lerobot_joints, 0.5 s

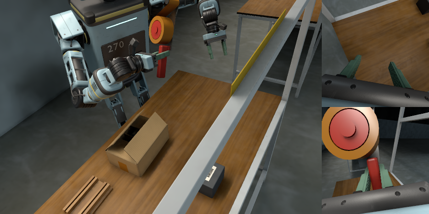R joints 63 16 -25 94 -76 71 -56, 485 -2 450, -5 100 -8, 96 7 27, 22. L joints 77 90 -70 129 -105 60 28, 402 390 253, 49 -13 -87, -26 -97 0, 70. Torso joints 506. Base. Camera 1286 -501 967, -66 37 -65, 56 82 -10
{"right_j1.pos": 62.9, "right_j2.pos": 15.7, "right_j3.pos": -24.7, "right_j4.pos": 93.7, "right_j5.pos": -75.5, "right_j6.pos": 70.6, "right_j7.pos": -56.2, "right_grip.pos": 20, "left_j1.pos": 77.1, "left_j2.pos": 90.5, "left_j3.pos": -69.7, "left_j4.pos": 129.0, "left_j5.pos": -105.4, "left_j6.pos": 60.2, "left_j7.pos": 27.6, "left_grip.pos": 64, "t1.pos": 505.8, "forward.pos": 0.0, "left.pos": 0.0, "turn_left.pos": 0.0}

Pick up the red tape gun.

{"right_j1.pos": 54.8, "right_j2.pos": 12.8, "right_j3.pos": -6.7, "right_j4.pos": 92.4, "right_j5.pos": -61.4, "right_j6.pos": 58.9, "right_j7.pos": -48.0, "right_grip.pos": 0, "left_j1.pos": 77.2, "left_j2.pos": 90.6, "left_j3.pos": -69.6, "left_j4.pos": 129.2, "left_j5.pos": -105.3, "left_j6.pos": 60.3, "left_j7.pos": 27.6, "left_grip.pos": 64, "t1.pos": 505.2, "forward.pos": -0.2, "left.pos": -0.1, "turn_left.pos": 0.0}
